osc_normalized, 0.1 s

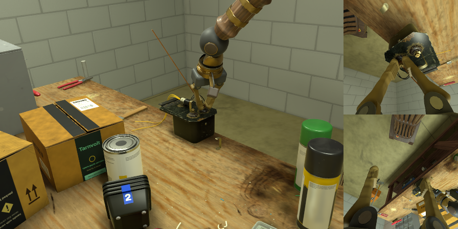R 363 21 379, 0 0 -100, 0 100 0, 100. L 566 304 105, 22 -29 -93, 79 62 -1, 9. Camera 322 1119 468, 36 -83 -42, -93 -37 -6

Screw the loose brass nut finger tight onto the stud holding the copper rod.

[0.000, 0.000, 0.000, 0.000, 0.000, 0.000, -1.00, 0.001, -0.008, -0.001, -0.004, 0.001, 0.160, 0.84]
